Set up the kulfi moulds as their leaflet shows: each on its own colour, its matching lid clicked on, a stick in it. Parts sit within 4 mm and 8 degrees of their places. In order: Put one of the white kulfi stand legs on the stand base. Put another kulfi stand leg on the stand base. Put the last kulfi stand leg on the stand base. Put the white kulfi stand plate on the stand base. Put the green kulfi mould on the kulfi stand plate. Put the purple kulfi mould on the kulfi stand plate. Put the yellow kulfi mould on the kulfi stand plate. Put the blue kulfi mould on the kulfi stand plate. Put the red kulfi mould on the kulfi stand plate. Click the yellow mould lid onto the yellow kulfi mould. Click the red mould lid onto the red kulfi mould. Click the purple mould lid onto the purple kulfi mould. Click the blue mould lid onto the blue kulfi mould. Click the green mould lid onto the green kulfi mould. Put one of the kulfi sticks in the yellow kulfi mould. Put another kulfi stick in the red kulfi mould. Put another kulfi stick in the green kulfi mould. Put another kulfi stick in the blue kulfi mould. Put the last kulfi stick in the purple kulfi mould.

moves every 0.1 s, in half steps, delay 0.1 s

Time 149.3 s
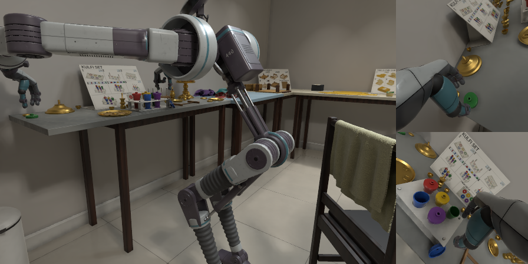C514 R447526645507599510412502547039t521517653i521599655m508554593e563465691 L295538553500600502507502400060t521482653i534402655m509402655e373478446

R512510490506538498500
R512512490503536498500
R513512491503536498500
R513510491505538497500e443490501
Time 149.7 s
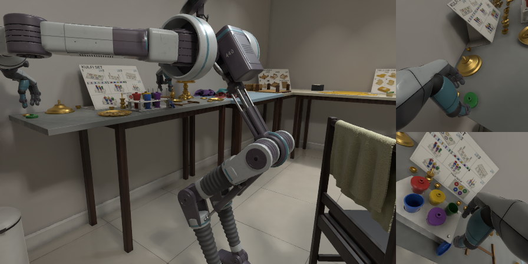C514 R450528643510599510428500569039t521517653i521599655m508554593e553464691 L295538552500600502507502400060t521482653i534402655m509402655e373478446

R515512490505538497500e437486496
R514512488505538497500 L499500498
R514512488505538497500
R517512489505538497500e438478490
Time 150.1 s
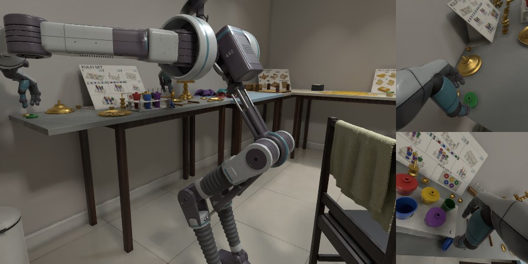C514 R453530641513599510449498586039t521517653i521599655m508554593e542463691 L295538552500600502507502400060t521482653i534402655m509402655e373478446

R517514489505538497500e442460488
R518514488505538497500e445452486 L500500500
R519516485503538498500e446458483
R518514488503534498500e453464483
